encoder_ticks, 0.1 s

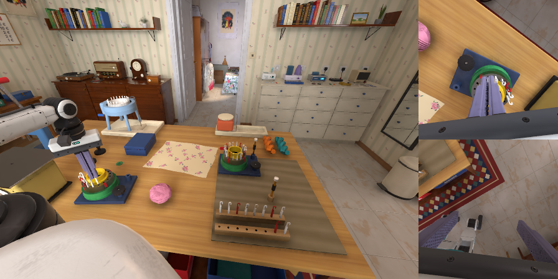R joints 129 46 -100 93 -62 107 -132, 433 -250 384, 0 0 -100, 0 -100 0, 128. L joints 92 122 -92 89 89 -89 -132, 144 695 138, 0 0 -100, -99 17 0, 3. Torso joints 381. Base. Head 46 32. Camera 133 64 572, 59 61 -52, 72 -70 0
3514,2574,911,3103,1342,3264,550,128,3091,3436,1001,3062,3061,1032,541,3,381,0,0,2048,2568,2407

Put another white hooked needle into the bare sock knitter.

3514,2574,911,3103,1342,3264,550,128,3092,3438,993,3064,3060,1039,542,0,381,0,0,2048,2567,2408
